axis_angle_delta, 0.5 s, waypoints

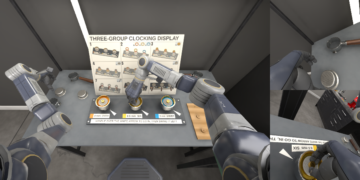R 472 0 65, 1 0 -100, -80 60 -1, 11, tips 14 32 124, 24 59 126, 6 58 125, -10 40 65, -21 39 59. L 583 535 90, 0 -1 -100, -94 -34 0, 75, tips 15 -2 124, 24 -92 125, 6 -92 125, -10 -40 66, -21 -40 59. Base. Head 0 53. Camera 109 3 658, 60 0 -80, 0 -100 0

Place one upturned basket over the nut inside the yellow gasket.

right position: 0.0 -0.1 -0.1; rotation: 0.00 0.00 -1.00 49.4; gripper: 0.0; thumb: 0.6 2.7 -1.1; index: -0.3 -1.5 -0.6; middle: -0.1 -1.5 -0.7; ring: 0.0 0.0 -0.5; little: 0.0 0.1 -0.5
left position: 0.0 -0.1 0.1; rotation: 1.00 -0.04 0.02 0.1; gripper: 7.5; thumb: 0.0 0.0 0.0; index: 0.0 0.0 0.0; middle: 0.0 0.0 0.0; little: 0.0 0.0 0.0
base: 0.0 0.0 0.0
